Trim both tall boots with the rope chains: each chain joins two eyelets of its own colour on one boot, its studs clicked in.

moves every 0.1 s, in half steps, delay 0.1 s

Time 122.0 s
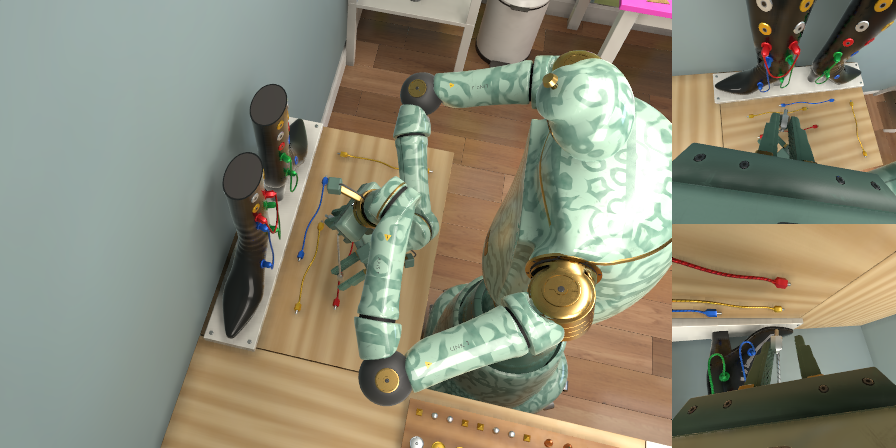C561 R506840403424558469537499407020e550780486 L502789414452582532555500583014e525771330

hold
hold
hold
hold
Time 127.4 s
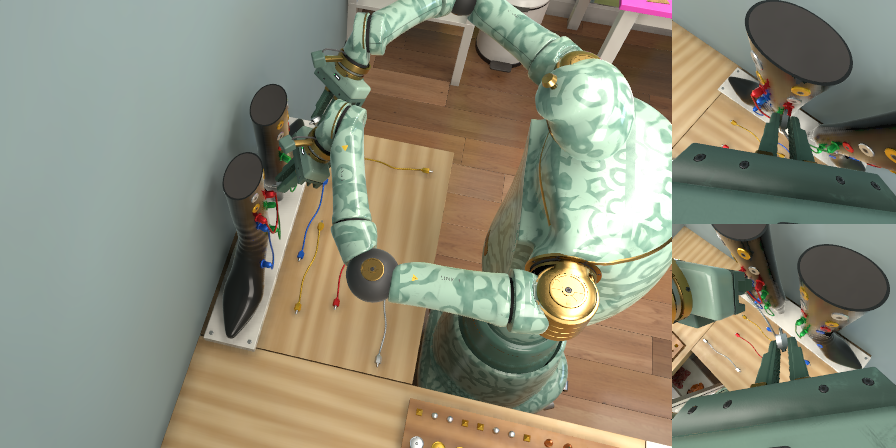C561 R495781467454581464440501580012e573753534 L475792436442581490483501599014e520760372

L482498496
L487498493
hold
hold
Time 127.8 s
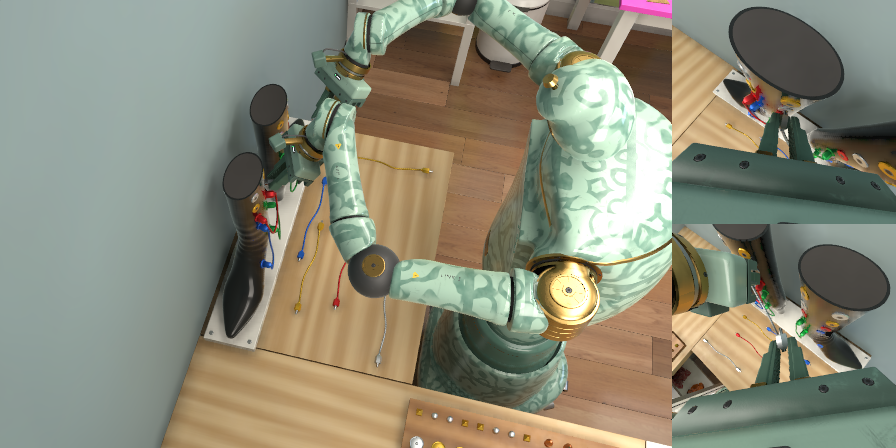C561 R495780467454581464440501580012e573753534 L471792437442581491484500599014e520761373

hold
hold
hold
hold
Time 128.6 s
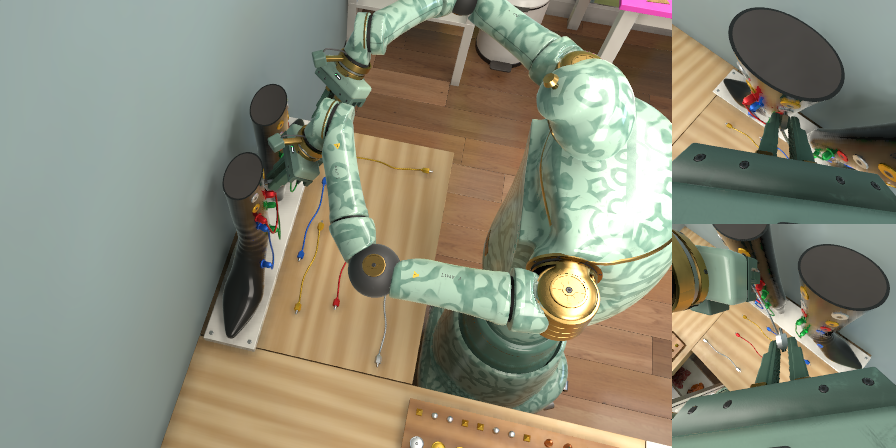C561 R495780467454581464440501580012e573753534 L471792437443581490483500599014e520761373

L497498497
L514502501
L536508506
L536506506
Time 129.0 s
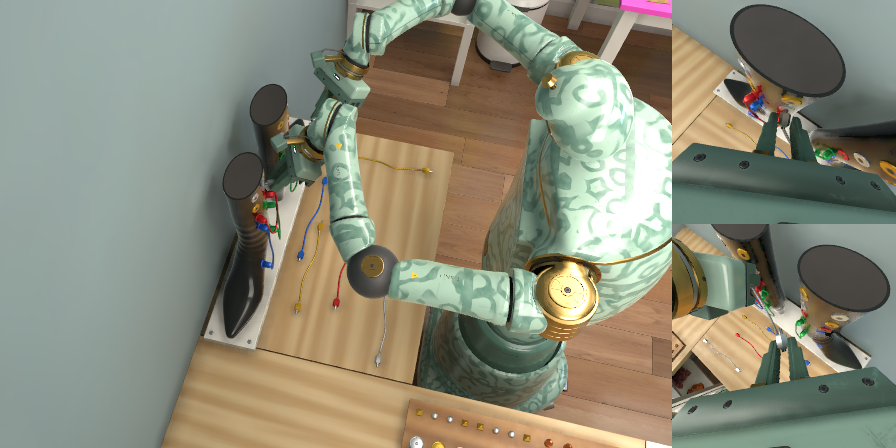C561 R495781467454581464440501580012e573753534 L474793437441580490483500599018e520761373

L520502504
L508502502
hold
hold
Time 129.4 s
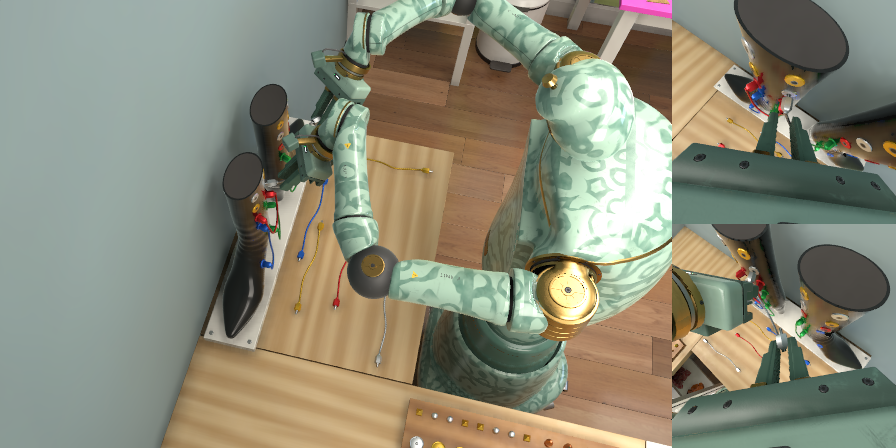C561 R495781467454581464440501580012e573753534 L477794438441580490483500599018e520761373

hold
hold
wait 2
L500498500500500500489
hold
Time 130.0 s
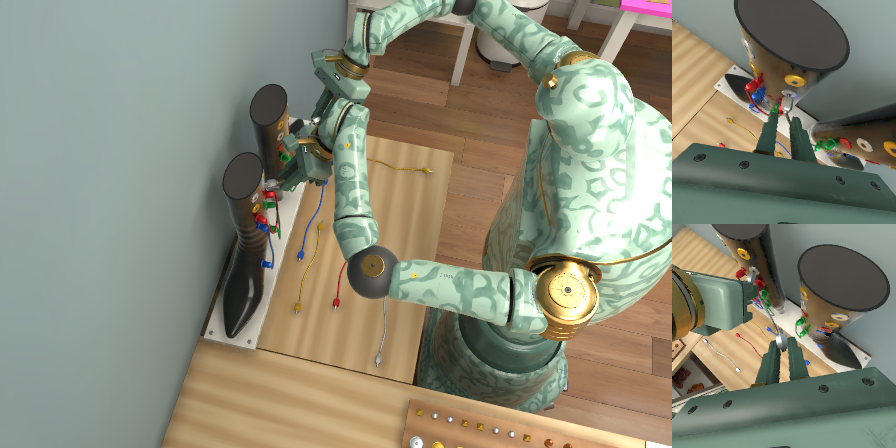C561 R495781467454581464440501580012e573753534 L477794438441580490483500599018e520761373

hold
L502498498
L500498498
L494498499
L486500497
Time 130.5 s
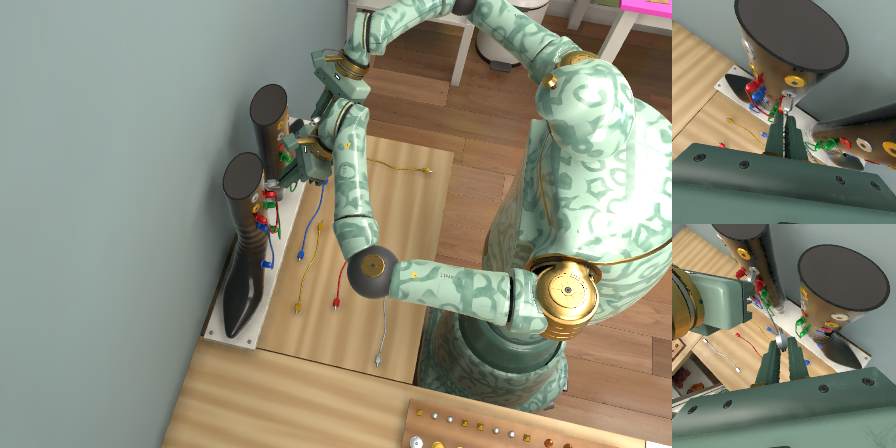C561 R495780467454581464440501580012e573753534 L476793438441580490483500599004e520761373

L479498491
L470496487
L465498484
L467502484
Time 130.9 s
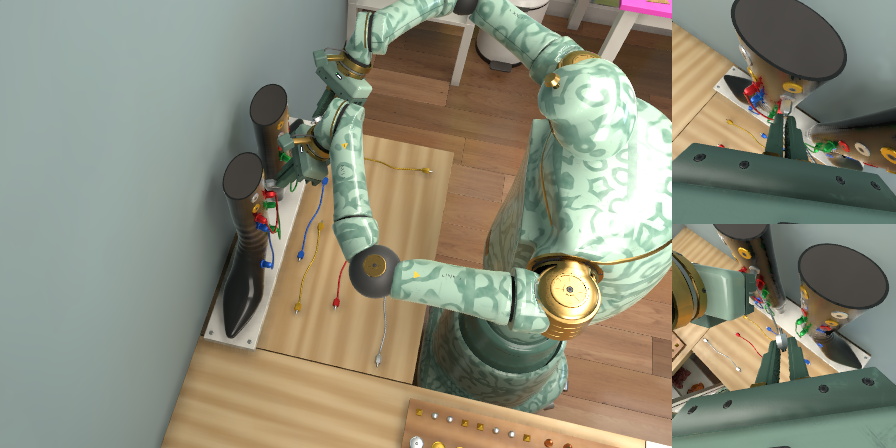C561 R496780467454581464440501580012e573753534 L475793438442581491484500599004e520761373

L472500486
L480502489
L487504493
L491504494
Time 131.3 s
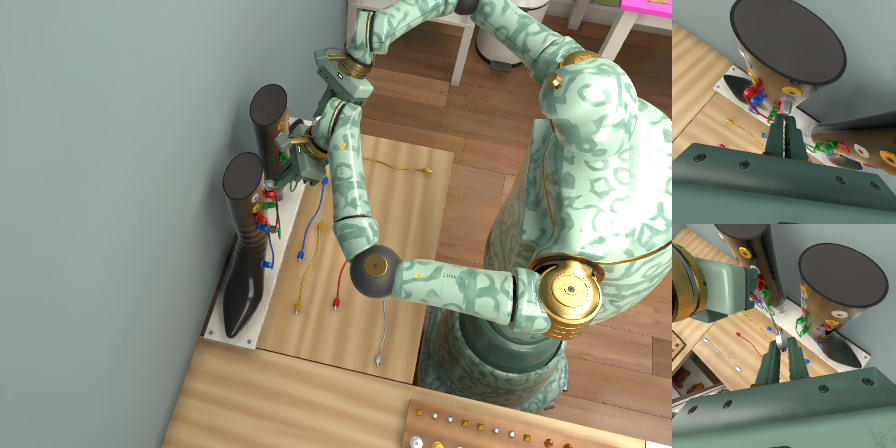C561 R496780467454581464440501580012e573753534 L474793438443582491484500599004e520761373

L491502494
hold
hold
hold
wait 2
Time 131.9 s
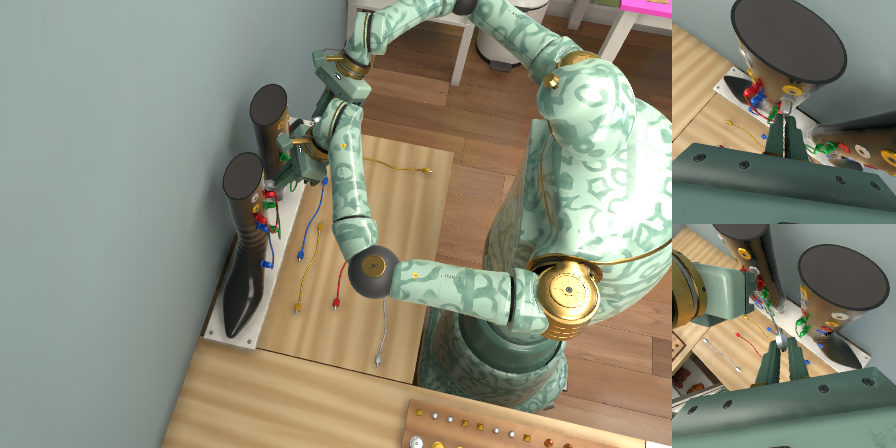C561 R495780467454581464440501580012e573753534 L474793438442581490484500599004e520761373

hold
hold
L491502494500500502522
hold
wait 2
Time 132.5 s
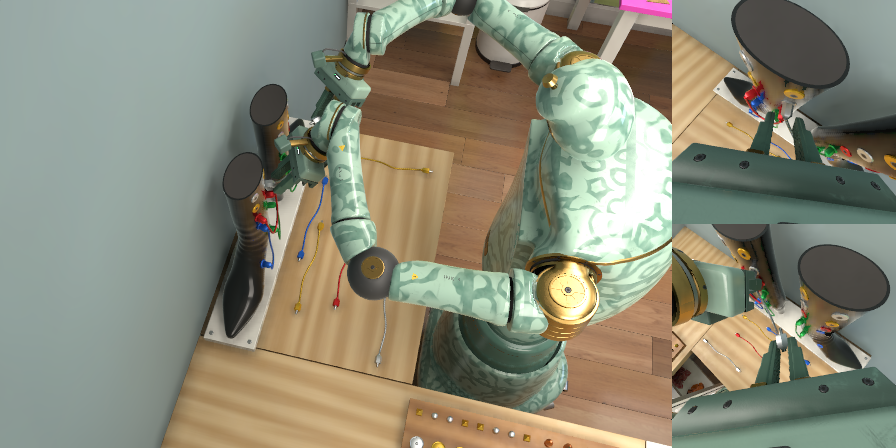C561 R495781467454581464440501580012e573753534 L473794437441580490484500599026e520761372

hold
hold
L504498501
L514494501
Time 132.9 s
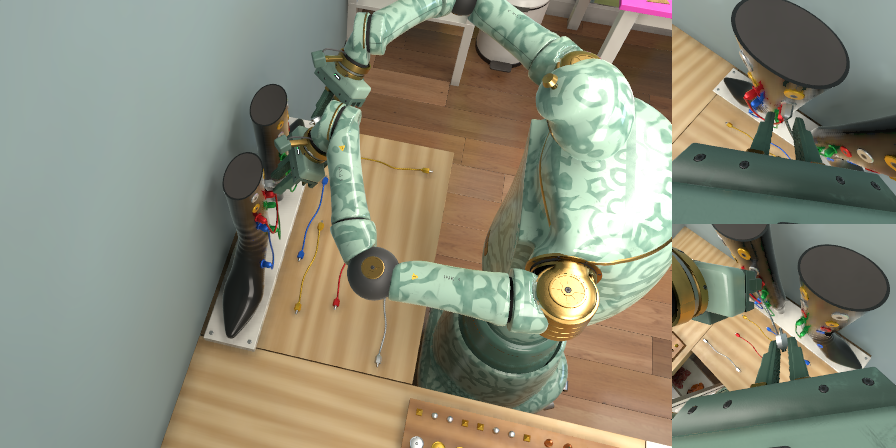C561 R495780467454581464440501580012e573753534 L473794437441580490484500599026e520761372

L528496504500504500500
L543504509500514500500e498512489
R499498494498504500500 L550524513500530498500e499534475
R494500480496514499500 L544552514498554498500
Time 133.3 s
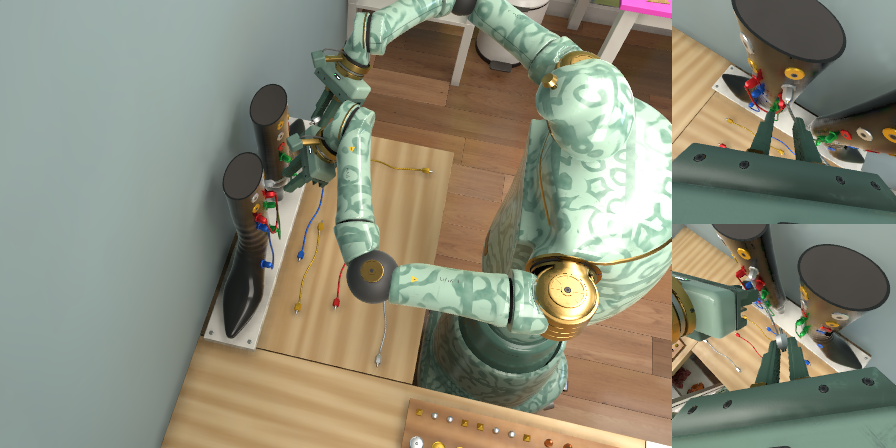C561 R495781467454581464440501580012e573753534 L480794439441580495492500600026e520762371

R489502459492532498500 L536576514498572498500
R479504430484554497500 L530594515500584498500
R471504408476570497500 L525598516500590498500
R466504392471582500500 L523602515500592500500
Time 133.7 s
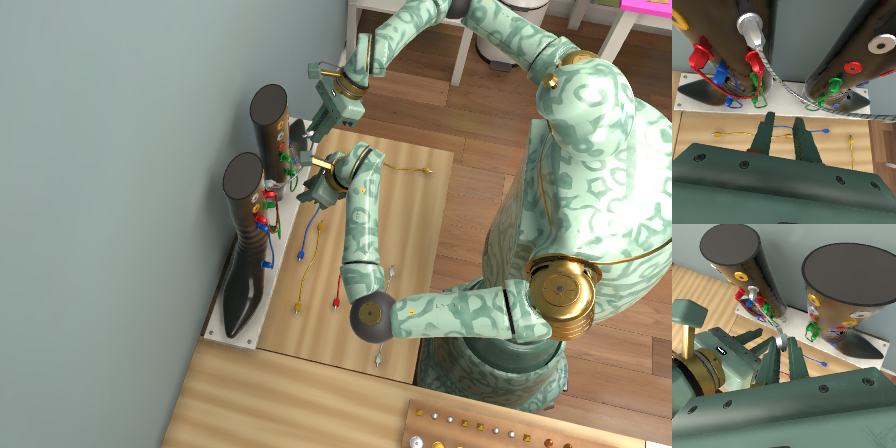C561 R491782456446580472467510594012e568750528 L488812442448581527546500589026e521778358

R464506386469588503500 L525602518500594498500
R464504386468588507500 L523602517500592498500
R467504399469580510500 L523600517500588498500
R475504419476564509500 L521602517500586500500
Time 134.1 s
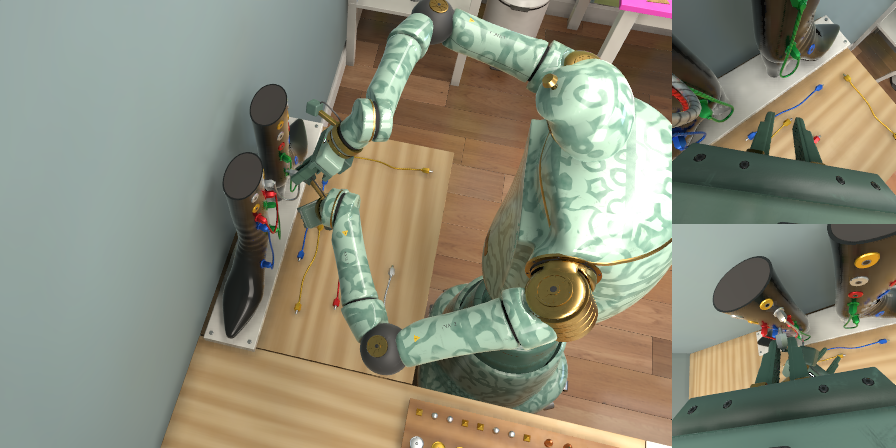C561 R483783431434575494528532590012e553744504 L493834446478582553592500539026e526790348

R483500445484544507500 L519596516500576500500
R492500472491524504500 L515584514500556500500
R498498491 L508560508500534500500
L503536503
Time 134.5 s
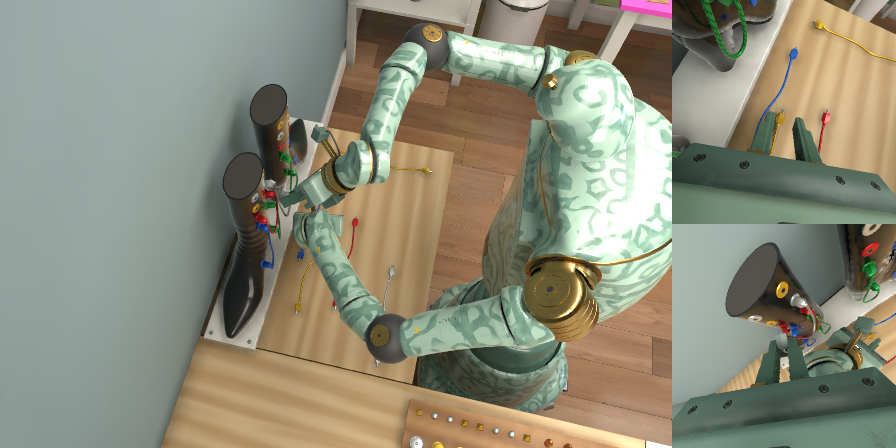C561 R480784421431572506551543575012e547742485 L497854449507582557599499490026e530797355

L502514500
hold
hold
L500500500
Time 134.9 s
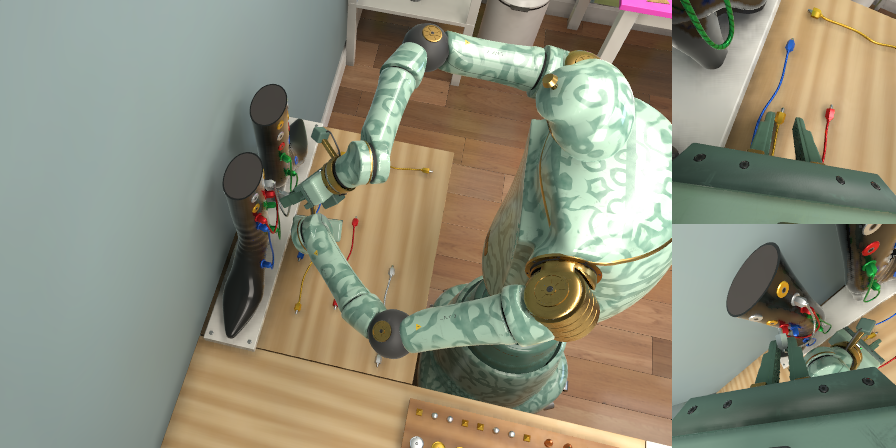C561 R480784421431572505550543575012e547742484 L497857449508582556599499487026e531798358

hold
hold
hold
L502498500500502500500
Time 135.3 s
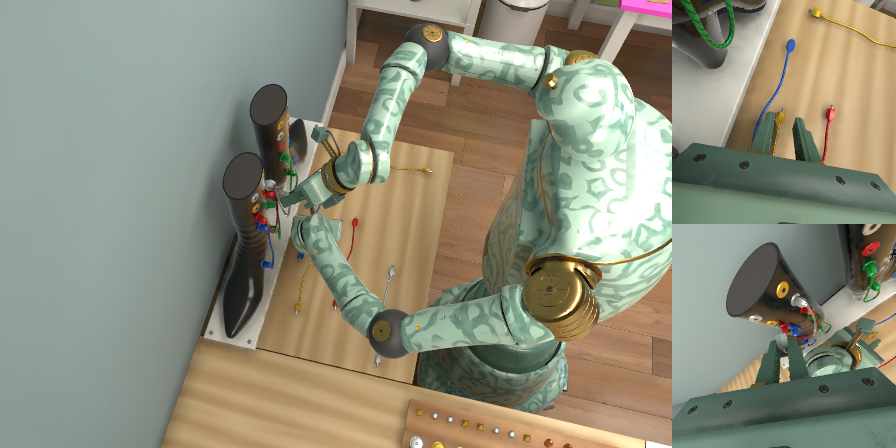C561 R480784421431572505550543575012e547743484 L497857449508582556599499487026e531798358

hold
hold
hold
R488500491 L500514502
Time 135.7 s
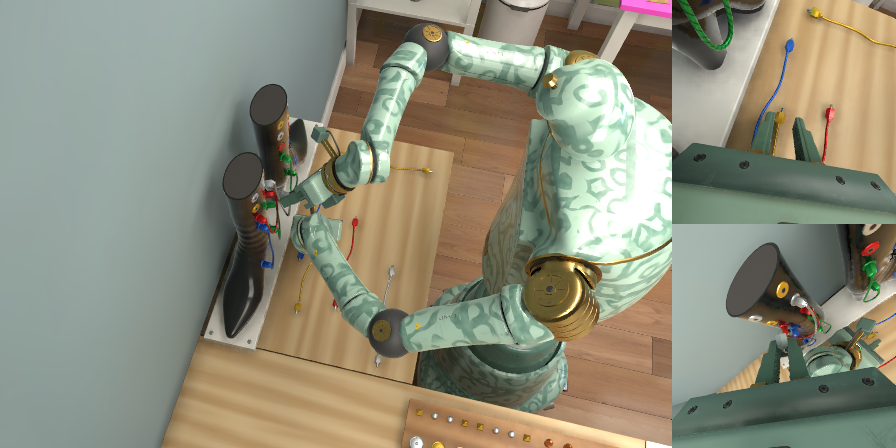C561 R480784421431572505550543575012e547743484 L497857449509582556599499486026e531798358

R473500482498500500500 L499528506
R460500477498500498500 L500534508
R454498478 L500532508
R462498488498498500500 L501520504
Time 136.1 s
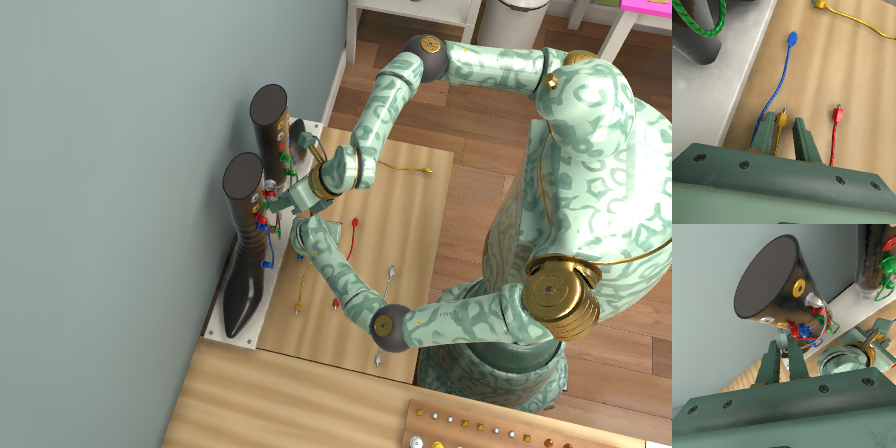C561 R473784417432573505551542575012e547744479 L497863451509582556599499486026e532800362

R473498502
R481496512
R484496515
R480498516
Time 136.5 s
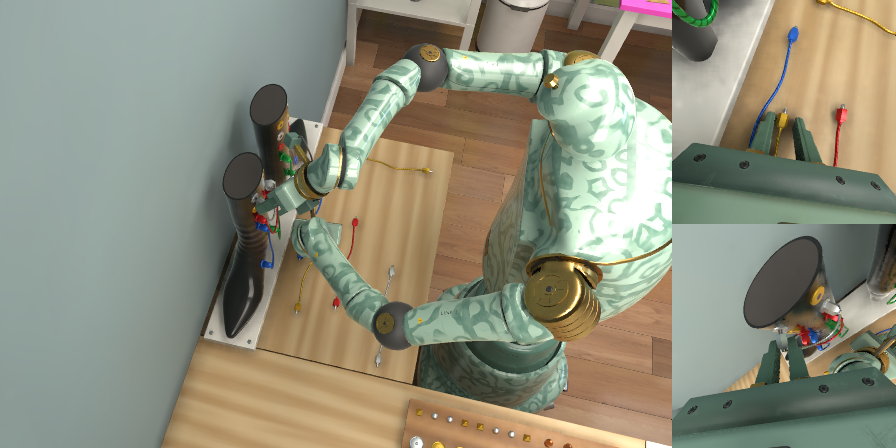C561 R468784417432574503550543575012e546746475 L497865451509582556599499486026e533801363

R479498520
hold
R484498515
hold
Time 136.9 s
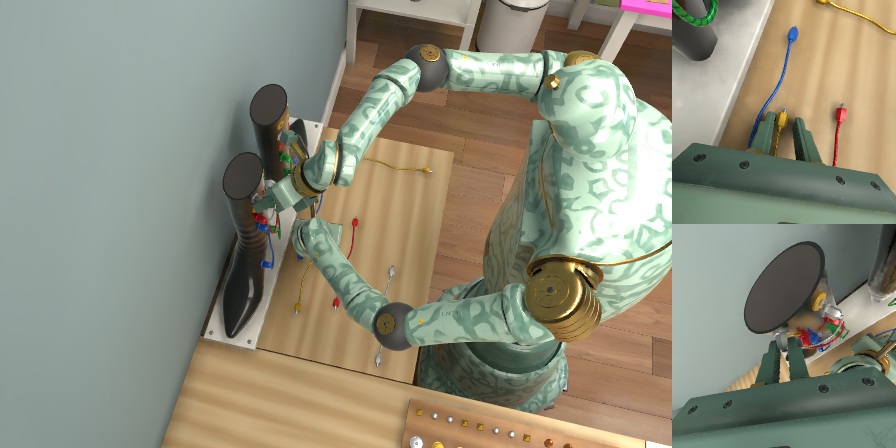C561 R467784418433574503550543575012e546747475 L497865451509582556599499486026e533801363

R487498513
R495500505
R500500498
R503500497
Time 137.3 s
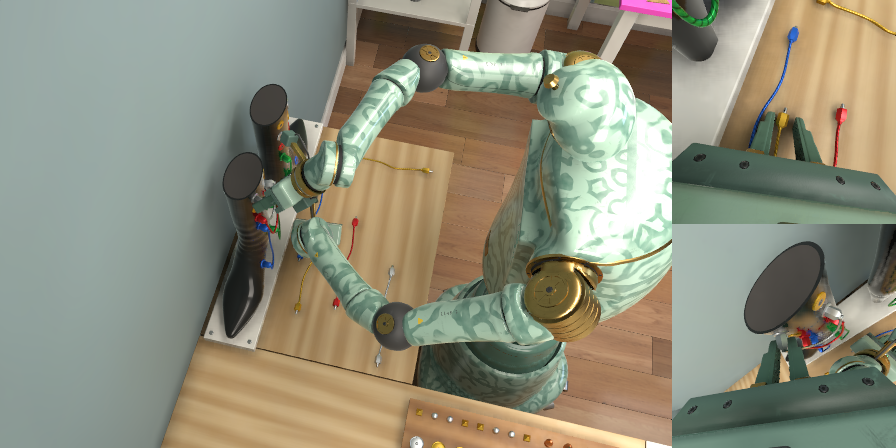C561 R467784418432574503550543575012e546747475 L497865451509582556599499486026e533801363

hold
hold
hold
R494498507 L500498500502500500474
R489498514
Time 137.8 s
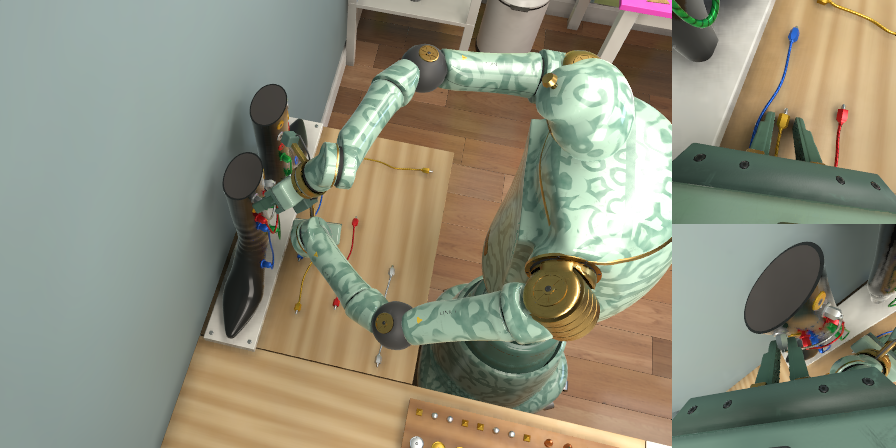C561 R467784418432573504550543575012e546746475 L497865451509582556599499486026e533801363

R484498519 L500500500
R479498522
hold
hold
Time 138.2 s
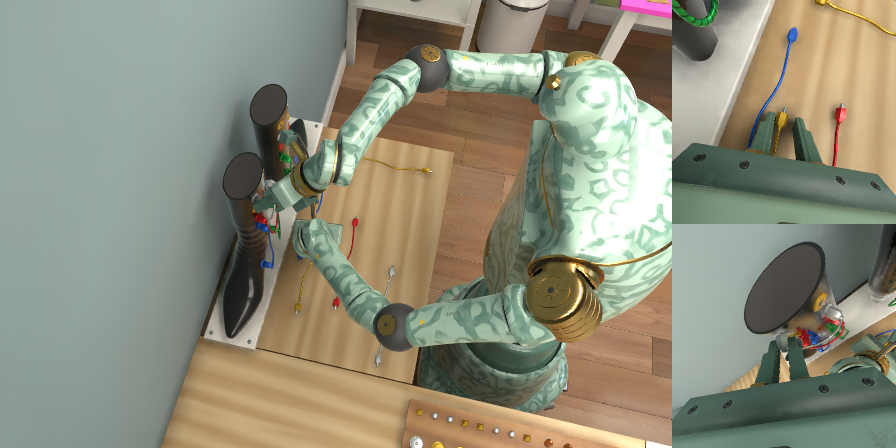C561 R466783418433574502550543575012e546747475 L497865451508582557599500486016e533801363

R489498512
R495498505e501488496
R497498503e501490496
hold
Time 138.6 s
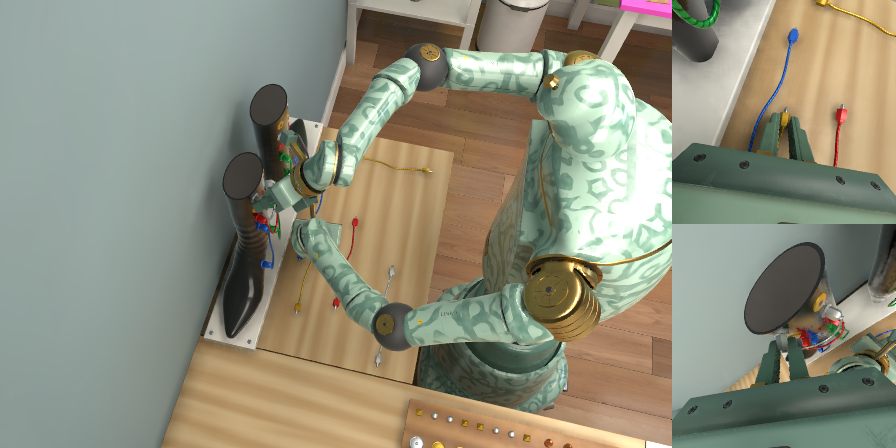C561 R466784418433574503550543575012e546746475 L497865451509582557599499486014e533801363

hold
R497498505502502502540 L499492496
R497498505502502502540 L497480487498498500500
R500500502500502502533 L492458470500492500500
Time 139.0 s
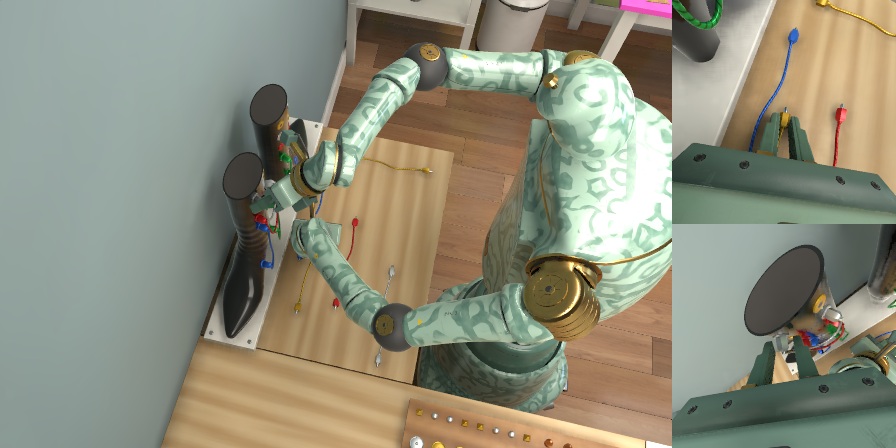C561 R466784419432573504550543575042e546746475 L497864450508582557599499486014e533801362

R503498497 L488438450500484500500
R512494490500500500500 L484426435500476500500e483466410
R524492485502498498500 L479420426500468500500
R537498481510488500500 L478418422500464498500
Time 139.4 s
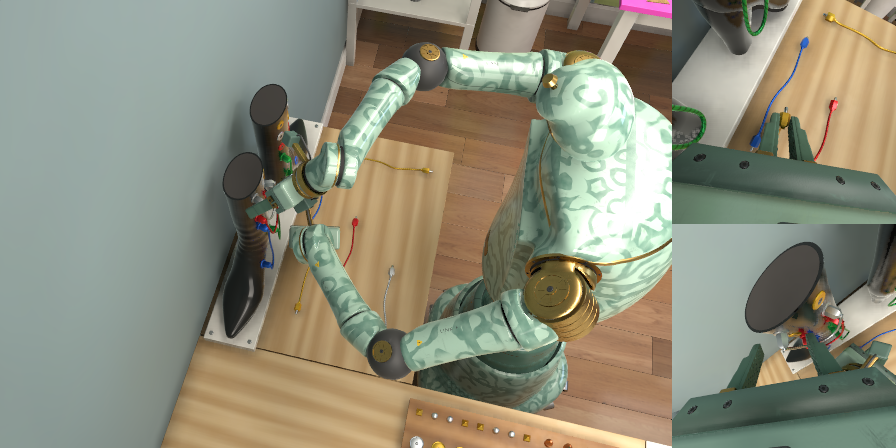C561 R468783417432573504551543575060e546745475 L493850439499582557600500501014e530796348

R549504480520474500500 L477416417500462498500
R551522493539454500500 L477422417500462500500
R545540508555436502500 L476426415500460500500
R540552515563426503500 L475432410500460500500
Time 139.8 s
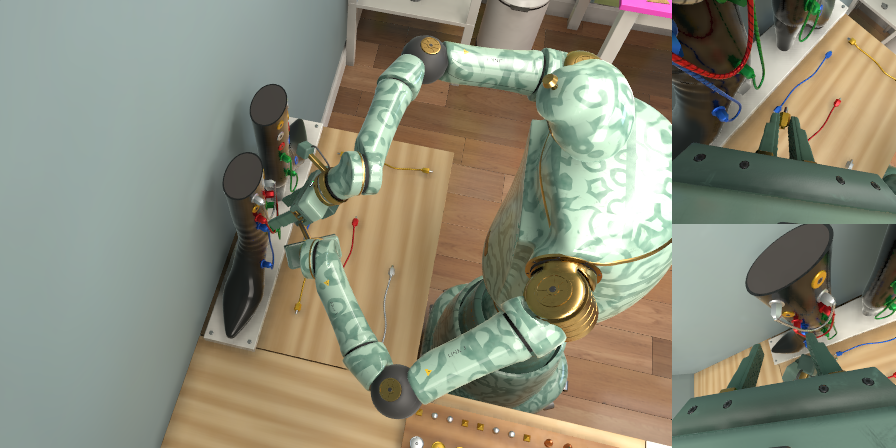C561 R478786415430572502527524593060e547744478 L488833421483582555595500530014e530787328

R539554517567422504500e505508544 L473436408500460498500
R540554515569422505500e506502538 L476442415500464500500
R539554517570422507500e505504532 L479448426500470500500
R539554517570424509500e505502526 L486456452498480500500
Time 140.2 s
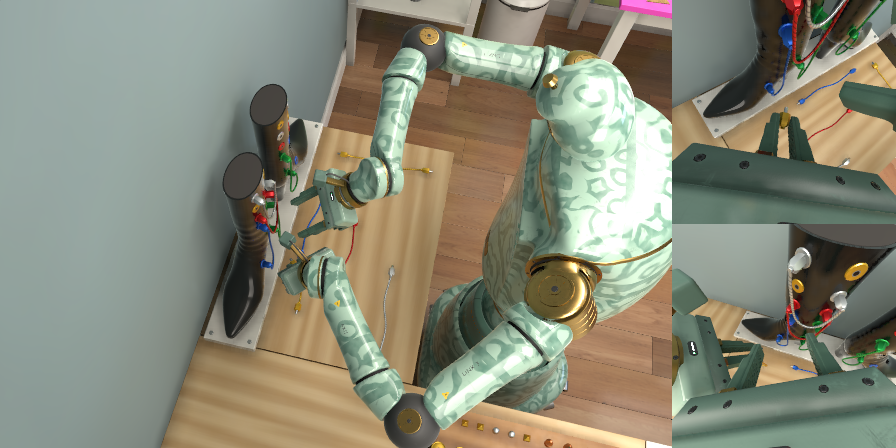C561 R486798418428569495470474592060e547746488 L483819402468582548583500555014e535778313

R537554516571424511500 L493462476498490500500
R537554516571426511500 L496468491
R538552514571426513500 L498466498
R538550514570426515500 L502456500500498500500
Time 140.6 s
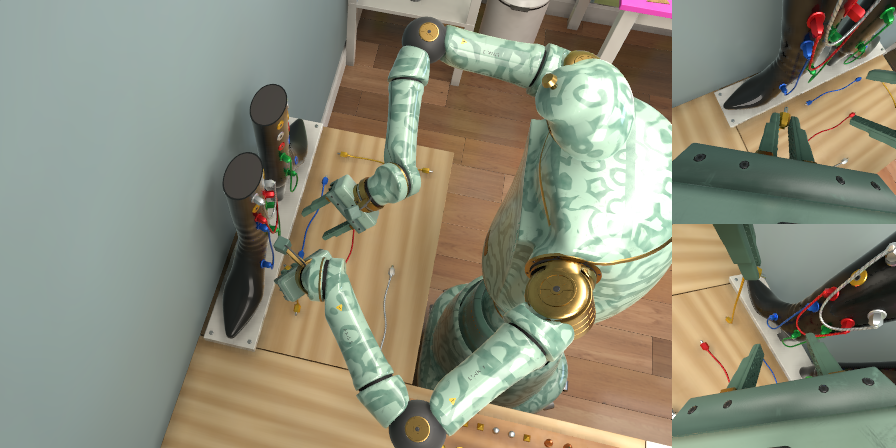C561 R494811422426566489435433536060e548747493 L481811396465582545579500561014e537773309

R536550514572428518500e501484496 L504444501
R538552512573428520500e498482481 L507430508500494500500
R537552510571430520500e497492485 L511424517500488500500
R533550507571432520500e497524503 L518434531500484500500
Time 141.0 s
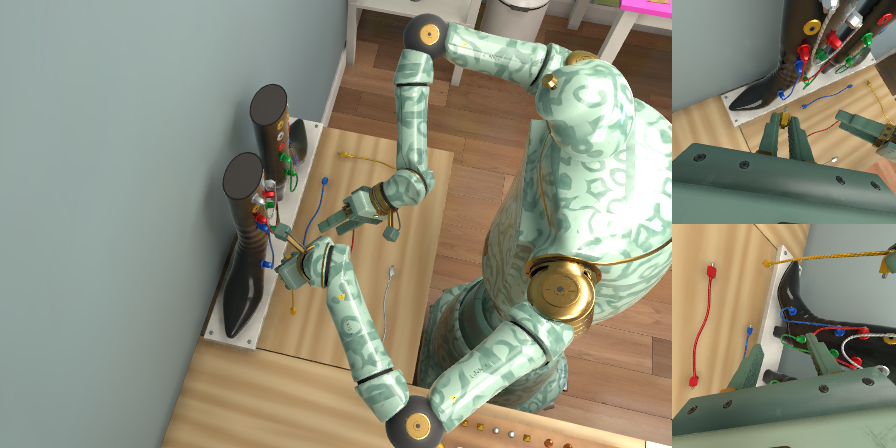C561 R502822425424563482447425460060e549744493 L482798397463582544576500564014e535768310

R528550504571432524500e499554522 L522450542500482500500
R510548492570432526500e500566518 L523472546500482500500
R495546476572432528500e500564502 L525488546500482500500
R481542465568436527500e498556489 L523496544502482500500
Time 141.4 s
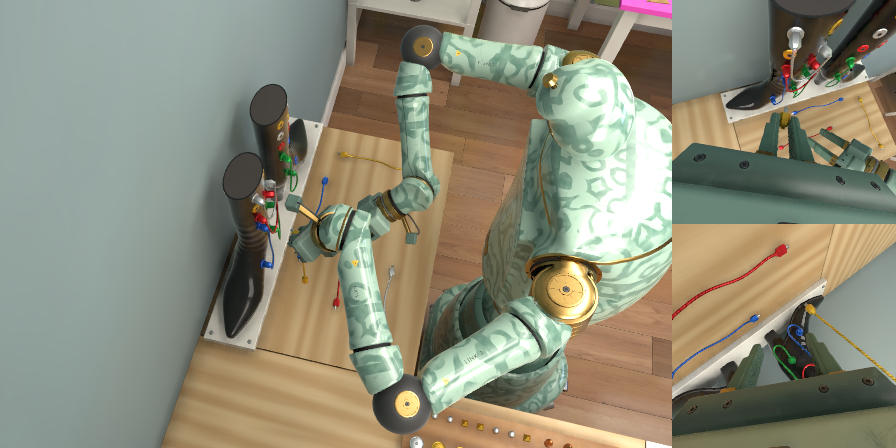C561 R505834423424559475501462407060e548757494 L487789408457582537566500575014e528761319

R472536461562442526500e498548483 L524498542502482500500
R461524465543458520500e497532475 L519500537500484500500
R454510467524476511500e497520475 L514498530500488500500
R459502462511490506500e498520473 L511498517
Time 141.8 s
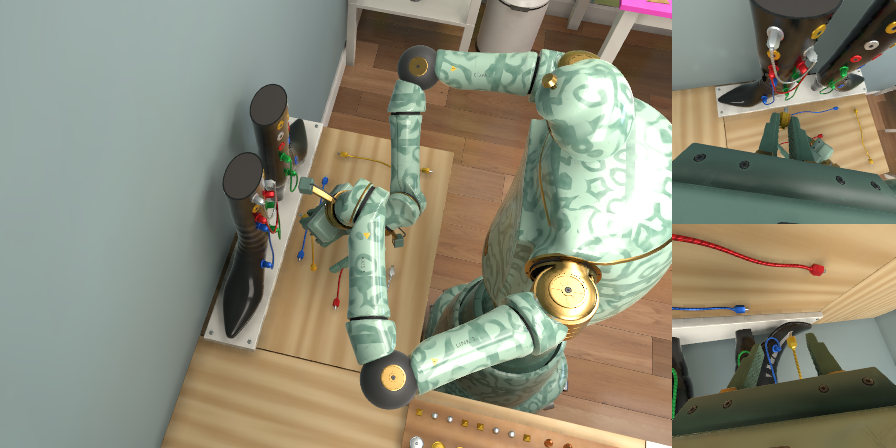C561 R498840416424558470534496406060e548764490 L490789415453582533557500582014e525759325

R472498459e497516469 L507500506500498500500
R491494459500500500500 L503498503500498500500
R506494464
R509496477
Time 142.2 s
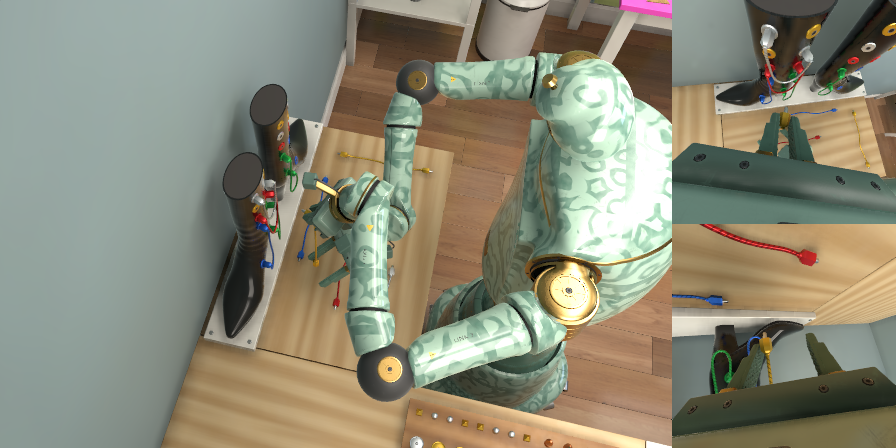C561 R494840408424558470537500407060e547767484 L492789417452582532555500584014e523758328

R504498491
R501498496 L500500498
hold
hold
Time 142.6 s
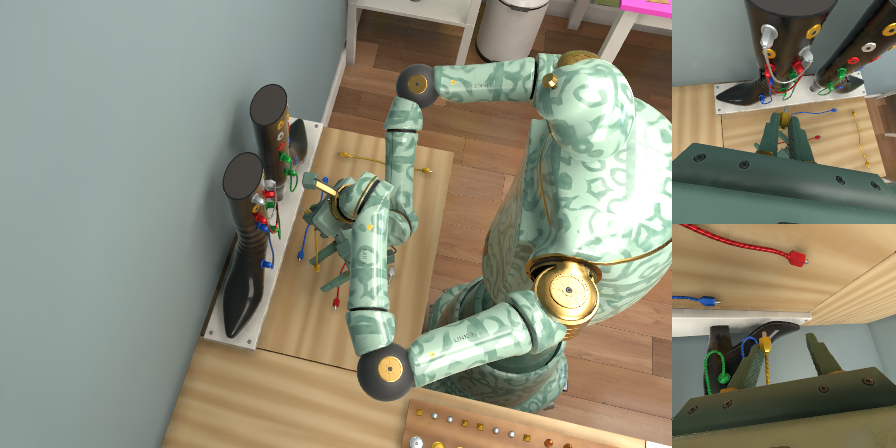C561 R495840406424557470537499407060e547767481 L491789417452582531555500584014e523758328

hold
hold
hold
hold
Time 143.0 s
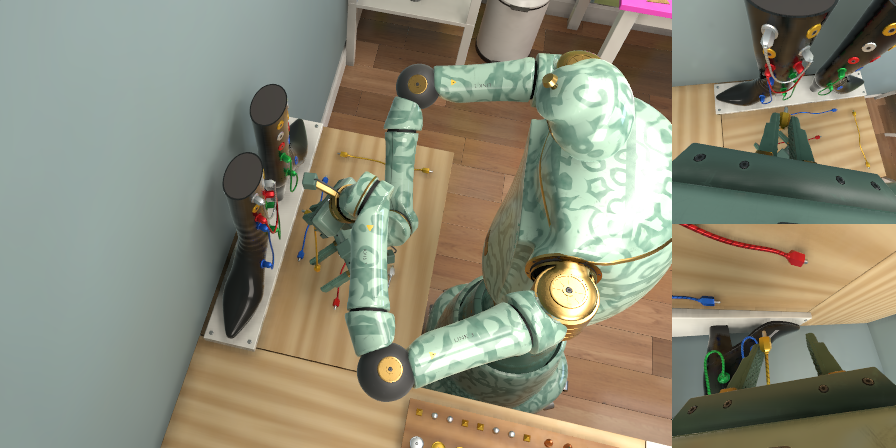C561 R495840405424557470537499407060e547767481 L492789417452582532555500583014e523758328

hold
R502498500500500500460
R502498500500500500460
R500498500500500500460
